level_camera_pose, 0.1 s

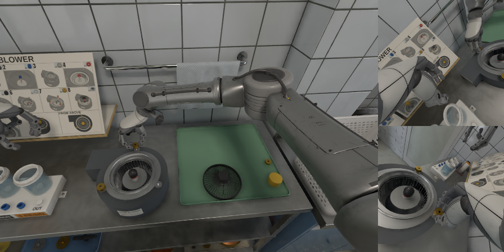R -209 534 462, 0 100 -1, -96 0 -27, 17, tips 16 34 134, 26 67 135, 7 66 135, -11 46 61. L -475 384 350, 0 100 0, -25 0 -97, 40, tips 14 -22 134, 25 -79 135, 7 -79 135, -11 -43 71. Base. Camera 662, 0 69 73, 100 0 0
R448634365500600499404500473017t500500500i500500500m500500500r500500500 L381596338500600500475500403040t500500500i500500500m500500500r500500500 B500500500

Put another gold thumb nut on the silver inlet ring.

R448635365500600499404500473002t498516495i498494499m499492497r500499500 L381596338500600500475500403041r500499499
